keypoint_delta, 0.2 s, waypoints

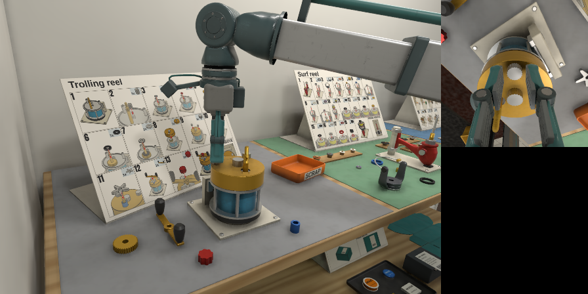R -1 195 549, 0 100 0, 0 0 100, 26. Base. Camera 336, 1 32 95, 100 -3 0

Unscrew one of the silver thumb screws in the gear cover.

R500509500498499500502499500
